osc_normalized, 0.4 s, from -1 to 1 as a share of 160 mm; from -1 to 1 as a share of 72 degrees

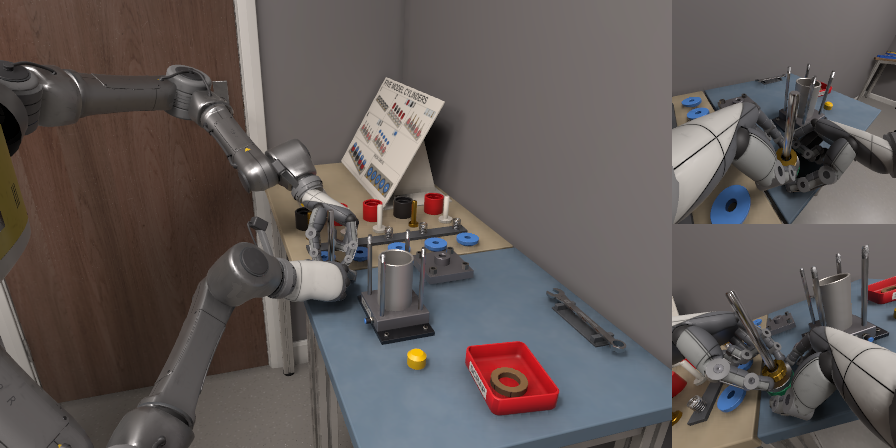R 619 51 16, 31 75 -59, 92 -38 0, 26, tips 14 20 134, 17 78 135, 7 48 68, -11 47 60. L 619 57 47, -25 -57 -78, -91 40 0, 15, tips 15 -29 134, 17 -73 135, 7 -47 71, -11 -44 63. Base. Camera 444 -740 500, 21 89 -42, 97 -24 -2

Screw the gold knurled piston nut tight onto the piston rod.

[0.000, -0.004, 0.000, 0.000, 0.000, 0.000, 0.78, 0.000, 0.000, 0.000, 0.000, 0.000, 0.000, 0.000, 0.000, 0.000, 0.000, 0.000, 0.000, 0.019, 0.001, -0.002, 0.007, -0.002, -0.155, 0.98, 0.000, 0.000, 0.000, 0.000, 0.000, 0.000, 0.000, -0.009, -0.011, 0.000, -0.009, -0.005, 0.000, 0.000, 0.001]
